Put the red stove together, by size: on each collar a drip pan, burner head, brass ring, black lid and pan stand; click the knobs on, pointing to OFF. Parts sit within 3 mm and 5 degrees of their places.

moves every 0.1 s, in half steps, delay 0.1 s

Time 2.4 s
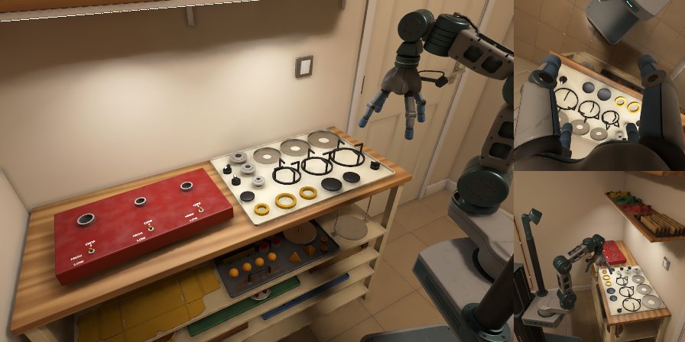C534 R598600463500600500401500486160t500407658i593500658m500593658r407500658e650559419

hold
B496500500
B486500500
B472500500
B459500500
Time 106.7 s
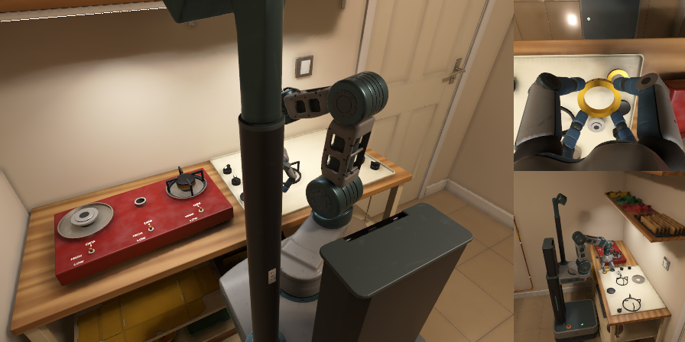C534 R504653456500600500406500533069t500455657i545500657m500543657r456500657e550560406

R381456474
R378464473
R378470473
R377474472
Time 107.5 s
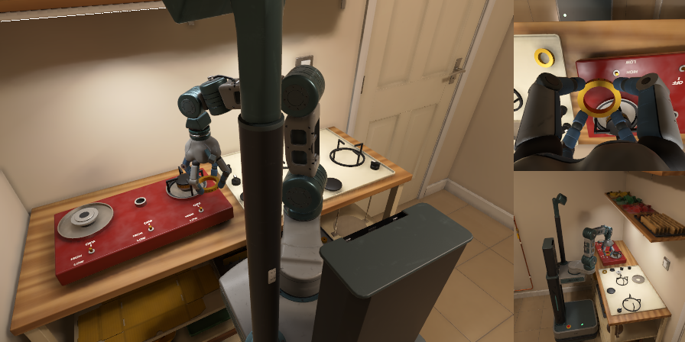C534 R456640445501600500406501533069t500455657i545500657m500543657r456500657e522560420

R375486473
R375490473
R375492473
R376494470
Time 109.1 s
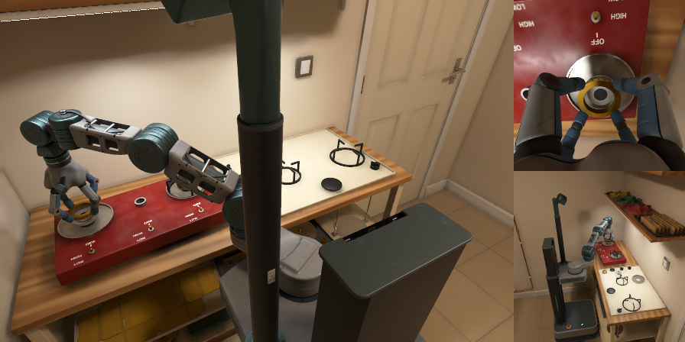C534 R364646424501600500406501533069t500455657i545500657m500543657r456500657e435590412

Rt500521494i465499487r534499487e502504506
hold
hold
hold
hold
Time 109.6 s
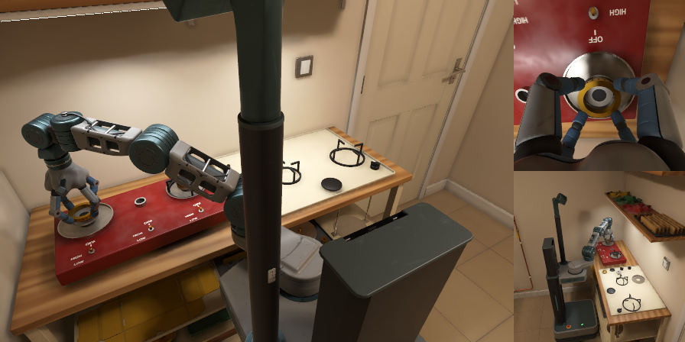C534 R363648424500600500406500533069t500455657i545500657m500543657r456500657e435591413

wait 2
Ri465499487r534499487
R502502499i465499487r534499487
R502506499i465499487r534499487e499492496
R500510500i465499487r534499487
R499510498i465499487r534499487
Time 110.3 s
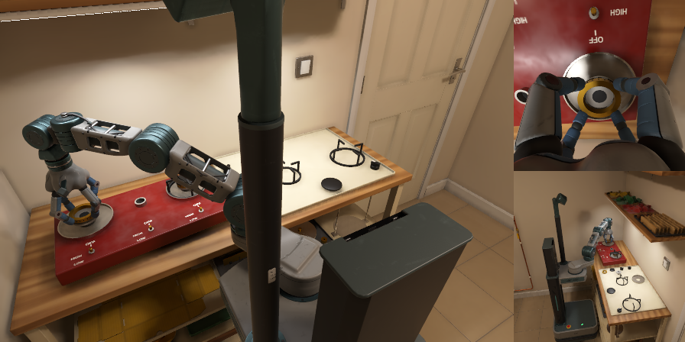C534 R364649424500600500406500533069t500455657i545500657m500543657r456500657e435590413

R501508502i465499487r534499487
R501504502i465499487m499467487r534499487
Ri465499487m499467487r534499487
Ri465499487m499467487r534499487
Ri465499487m499467487r534499487
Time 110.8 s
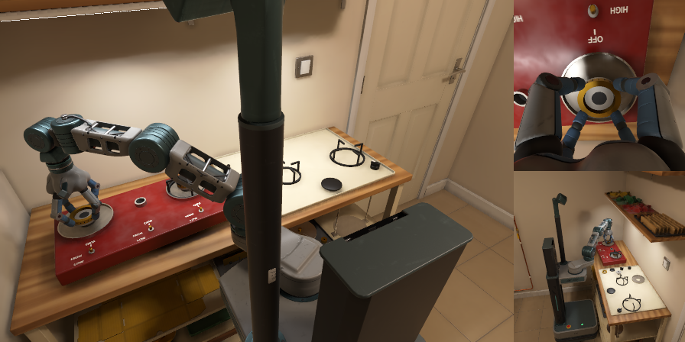C534 R363650424500600500406500533071t500454657i545500657m500544657r456500657e435590413

Ri465498487m499467487r534498487
Rt500512497i480499494m500481494r519499494
Rt500501500i498500500m500498500r502500500
Rt500498500i502500500m500502500r498500500
Rt500496500i504500500m500504500r496500500
R500500500t500493500i507500500m500509500r492500500
Rt500492500i508500500m500509500r492500500
Rt500496500i505500500m500506500
R501496502
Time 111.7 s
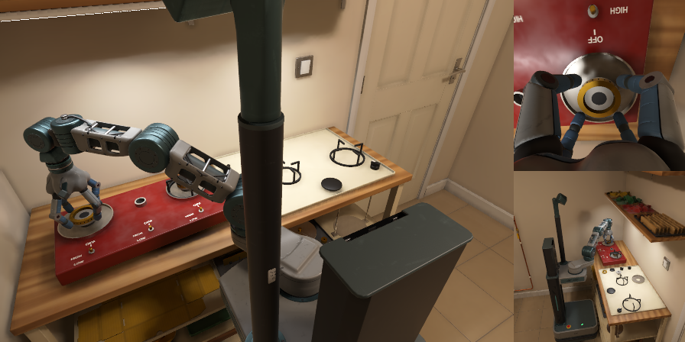C534 R363650424500600500406500533088t500446657i553500657m500553657r448500657e435590413

R510480503e506484495
R522460506e518466494
R553452515t500500501r500500501
R585456524
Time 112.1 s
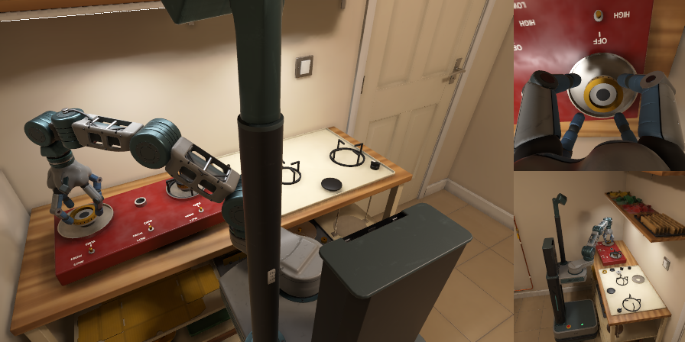C534 R366645425500600500406500533089t500446657i554500657m500554657r446500657e437587412

R612466534
R622476534
R625484534
R626488536
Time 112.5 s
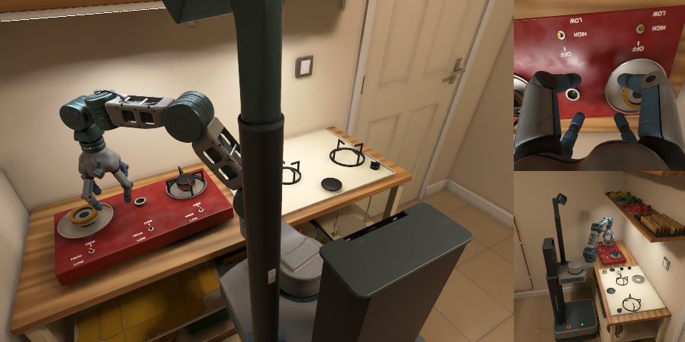C534 R389639431499600500406499533089t500446658i554500657m500554657r446500658e458572417

R626492536
R626496536
R626498536
R628498535
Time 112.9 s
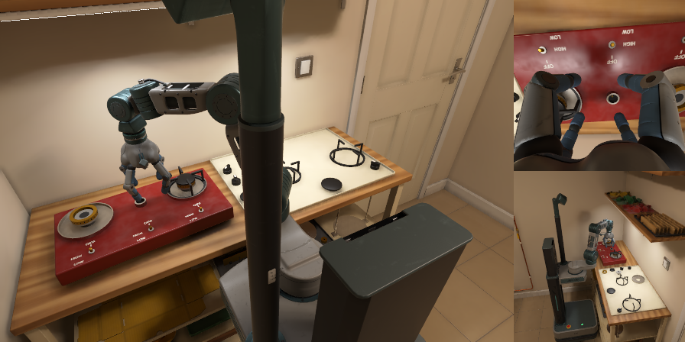C534 R416638439499600500406499533089t500446658i554500657m500554657r446500658e483563420

R626500536
R626502536
R626502536
R626504536
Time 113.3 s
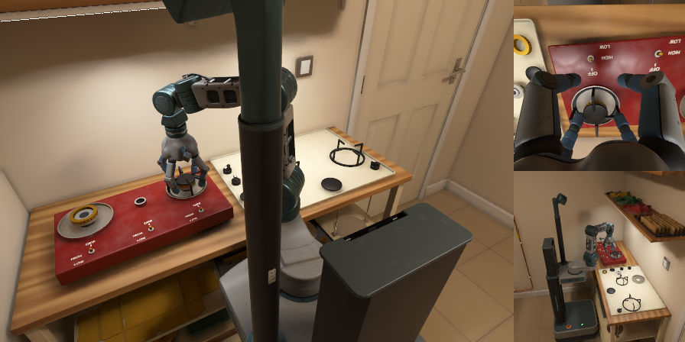C534 R439638446499600500406499533089t500446658i554500657m500554657r446500658e506560419

R625506534
R625506534
R623508536
R625508537e573502474
